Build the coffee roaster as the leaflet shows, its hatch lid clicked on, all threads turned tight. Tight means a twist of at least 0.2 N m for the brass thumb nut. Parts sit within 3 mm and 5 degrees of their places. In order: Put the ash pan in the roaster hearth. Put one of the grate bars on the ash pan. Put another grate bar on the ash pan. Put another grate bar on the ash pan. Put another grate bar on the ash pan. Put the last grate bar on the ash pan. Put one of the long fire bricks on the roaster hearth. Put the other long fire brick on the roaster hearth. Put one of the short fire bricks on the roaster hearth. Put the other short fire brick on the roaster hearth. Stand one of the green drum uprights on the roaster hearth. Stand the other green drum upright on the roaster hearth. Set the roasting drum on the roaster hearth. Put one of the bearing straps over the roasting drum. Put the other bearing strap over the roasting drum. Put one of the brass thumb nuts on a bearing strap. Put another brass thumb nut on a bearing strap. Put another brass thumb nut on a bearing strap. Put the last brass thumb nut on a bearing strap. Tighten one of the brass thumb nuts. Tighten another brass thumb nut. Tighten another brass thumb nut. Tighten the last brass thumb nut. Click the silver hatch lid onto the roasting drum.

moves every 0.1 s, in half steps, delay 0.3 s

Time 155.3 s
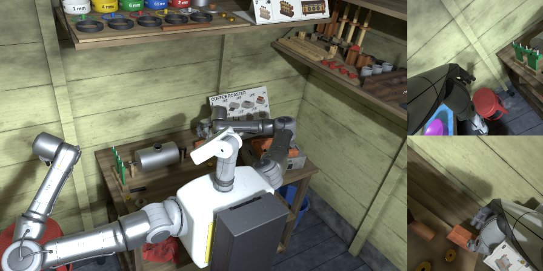C535 R518779634500600501445499584036t514525634i526577635m507577636r489544571e614719576 L375723486500600500549500413104t509510633i525388635m507387635r489387631e387721389

hold
R501512498
R501526498498500499500
R501532498
R501530498
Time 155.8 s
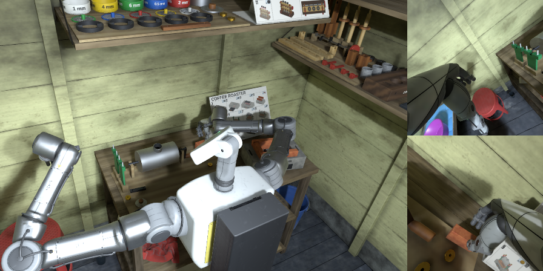C535 R518780634500600501445499584036t514525634i526577635m507577636r489544571e614719576 L375723486500600500549500413104t509510633i525388635m507387635r489387631e387721389

R501524498
R503516500
R503506500
hold
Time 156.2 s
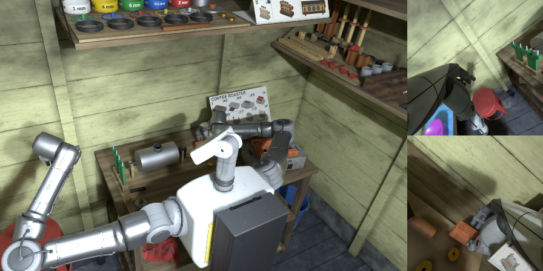C535 R518787634500600500445501584036t514525634i526577635m507577636r489544571e613723576 L375723486500600500549500413104t509510633i525388635m507387635r489387631e387721389

R501498498
hold
Rt500501500i500499500m500497499
Rt501504500i500496500m500494499
Rm500495500
Rt501504500i500496500m500496500
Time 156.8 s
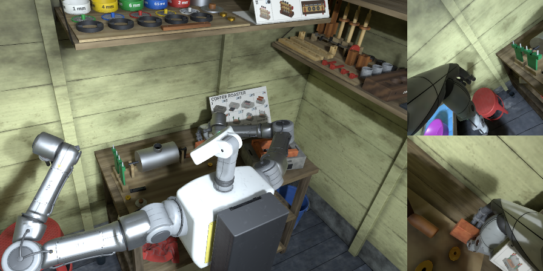C535 R518788634500600500445500584035t514525634i526577635m507576635r489544571e613723576 L375723486500600500549500413104t509510633i525388635m507387635r489387631e387721389

Rt500503500i500496500m500496500
Rt500503500i500496500m500495500
Rt500503500i500496500m500495500
Rt500498500i500496500m500501500
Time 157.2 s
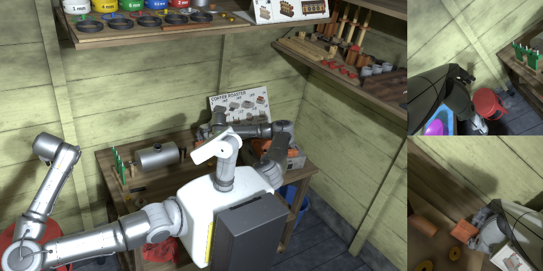C535 R518788634500600500445500584026t515529634i526572635m507571635r489544571e613723576 L375723486500600500549500413104t509510633i525388635m507387635r489387631e387721389

Ri500496500
Rt500503500i500499500m499497499
Rt501510499i499497499m499494499r500500498
Rt501515497i499495498m499492498r500500497
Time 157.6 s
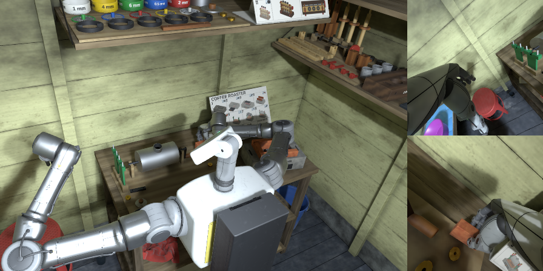C535 R518788634500600500445500584024t515529634i526568635m507569636r489544571e613723576 L375723486500600500549500413104t509510633i525388635m507387635r489387631e387721389

R503494500t501515496i499494498m500493497r500500497
R504470498t501516496i499493498m500491497r500500497e498478503
R508440499502504501500t501515496r500500497
R529414496502514501500t501515496r500500497
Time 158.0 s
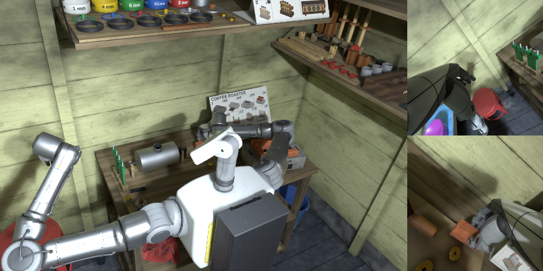C535 R519787634501600500445501584021t515531634i526567635m506567635r489544569e613723576 L375723486500600500549500413104t509510633i525388635m507387635r489387631e387721389

R555400492500522500500t501515496r500500497
R578408489500532500500t501515496r500501497
R598428488500542500500t501515496r500501497
R610446489497548500500t501515496r500501497e554456465
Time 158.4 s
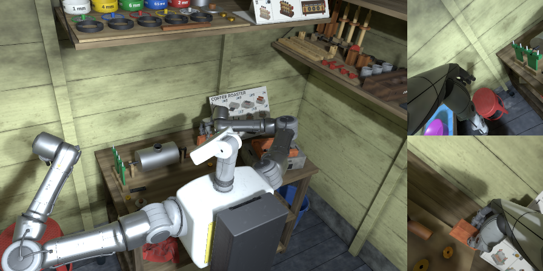C535 R525771634500600501453499588020t515531634i526567635m507567636r489544565e619714574 L375723486500600500549500413104t509510633i525388635m507387635r489387631e387721390

R617460489498552499500t501515496e557460460
R621470487498554499500t501515496r500501498e554464457
R624480487498554499500t500515496
R623486488500554500500t500515496r500501499
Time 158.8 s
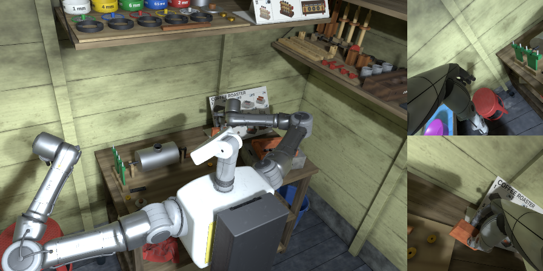C535 R547759632500600500486499599020t515530634i525567635m507567636r489545561e632704565 L376723486500600500549500413104t509510633i525388635m507387635r489387631e387721389

R624488487501554498500t500515496
R624490487500554497500t500515496r500501500
R624492487498556499500t500515496
R624492487498556499500t500515496
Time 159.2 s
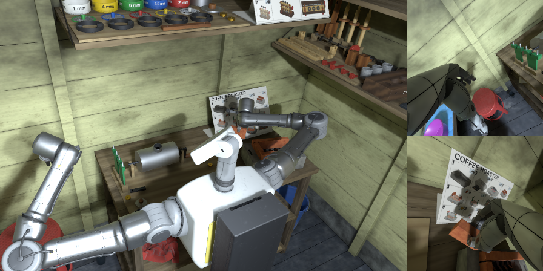C535 R570756629499600501521499598020t515530634i525567635m507567636r489546560e641699557 L376723486500600500549500413104t509510633i525388635m507387635r489387631e387721389

R626492488498554499500t500515496
R626492488498554499500t500515496
R624492487500556497500t500515496
R624492487501556498500t500515496i499494498
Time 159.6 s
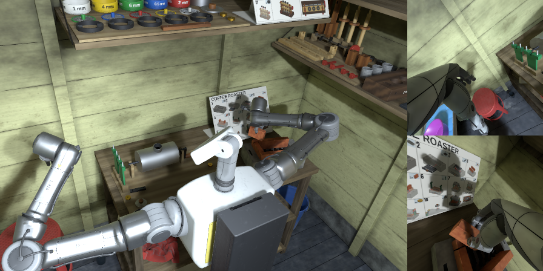C535 R600755626499600500562500578020t515530634i525567635m507567636r489547560e650693545 L376723486500600500549500413104t509510633i525388635m507387635r489387631e387721390

R622492485500554500500t500515496m499491496
R617496486498550499500t500515496
R603504489500546497500t500515496
R572518492500532497500t500515496m500491496
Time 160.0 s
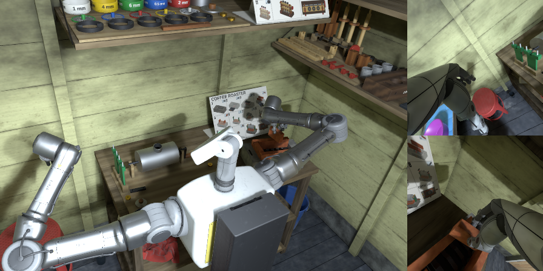C535 R627754624499600501588501547020t515530634i525567635m507567636r489547560e654689537 L376723487500600500549500413104t509510633i525388635m507387635r489387631e387721390

R541528494501518498500t500515495
R517518497t499515495
R505504496t499515495
Rt499515496
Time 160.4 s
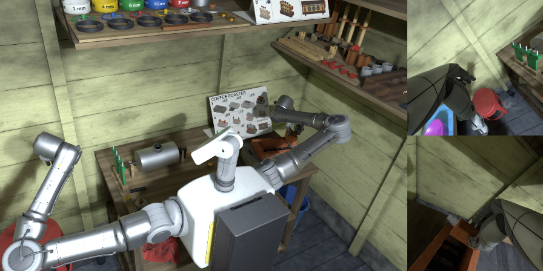C535 R642756622499600500597500525020t515530634i525567635m506567636r489547560e655688535 L376723487500600500549500413104t509510633i525388635m507387635r489387631e387721390

Rt499515496
Rt499515496
Rt499515496
R497496498t499515496
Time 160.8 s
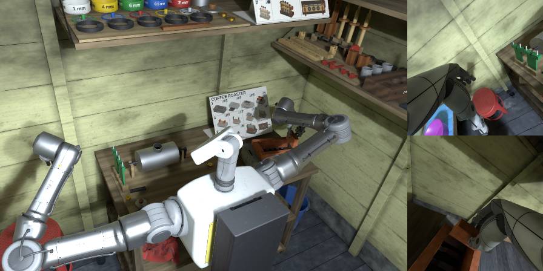C535 R643758622500600501597500523020t515530634i525567635m507566635r489547560e655689535 L376723487500600500549500413104t509510633i525388635m507387635r489387631e387721390

R497494498t499515496
Rt499515496
Rt499515496
Rt499515496i500495499
Rt499515496
R501498498497500500500t498515496
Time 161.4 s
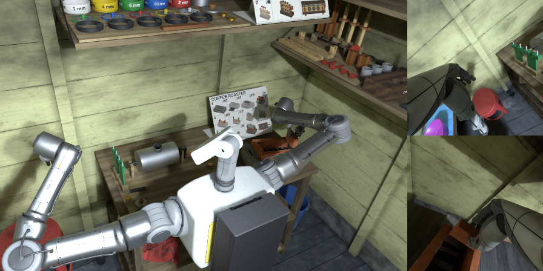C535 R643758622500600501597500523020t515530634i525567635m507566635r489547560e655689536 L376723487500600500549500413104t509510633i525388635m507387635r489387631e387721390

R503498500t498515496
R503500500497498500500t498515496
R501504498t498515496
R501506498t498515496
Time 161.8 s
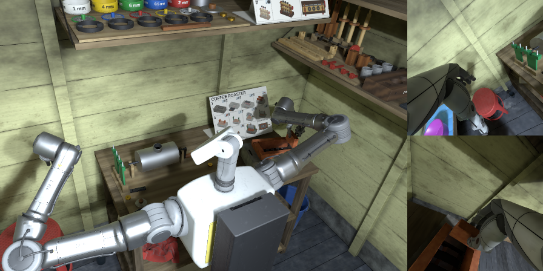C535 R643758622500600499597500523020t515530634i526567635m507567635r489547560e655689536 L376723487500600500549500413104t509510633i525388635m507387635r489387631e387721390

R501506498t498515496
R500508497t498515496
R500508497t498515496
R500508497t498515496
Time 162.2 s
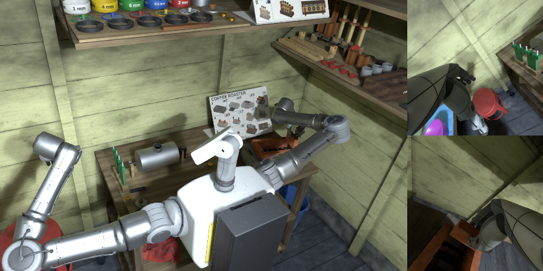C535 R643760622500600498597501524020t515530634i526567635m507567635r489547560e655689537 L376723487500600500549500413104t509510633i525388635m507387635r489387631e387721390

R500506497t498515496
R500506497t498515496
R500508497t498515496
R500508497t498515496
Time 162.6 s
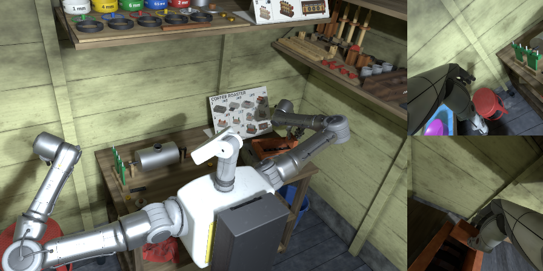C535 R643763622500600499597501524020t515530634i526567635m507566635r489547560e655690537 L376723487500600500549500413104t509510633i525388635m507387635r489387631e387721390

R501506498t498515496
R501506498t498515496
R500508497t498515496
R500508497t498515496
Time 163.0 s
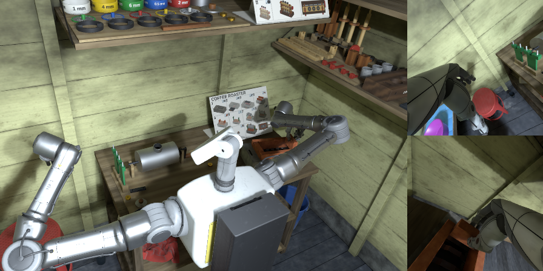C535 R643765622500600499597501524020t515530634i526567635m507566635r489547560e655691537 L376723487500600500549500413104t509510633i525388635m507387635r489387631e387721390

R500506497t498515496
R501506498t498515496
R501506498t498515496
R500506497t498515496
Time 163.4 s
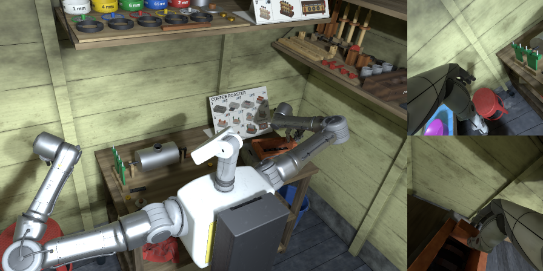C535 R643768623500600498597501524020t515530634i526567635m507567635r489547560e655691538 L376723487500600500549500413104t509510633i525388635m507387635r489387631e387721390

R500506497t498515496
R500506497t498515496
R500506497t498515496
R500508497t498515496
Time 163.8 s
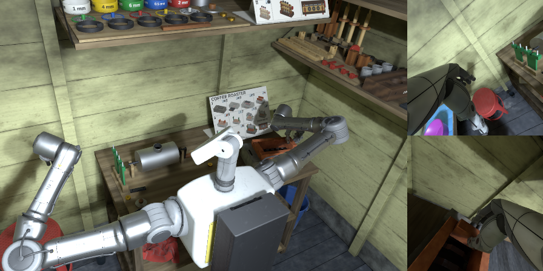C535 R643770622500600498597501524020t515530634i526567635m507566635r489547560e655692539 L376723487500600500549500413104t509510633i525388635m507387635r489387631e387721390

R501508498t498515496
R501506498t498515496
R502506497t498515496
R502508497t498515496
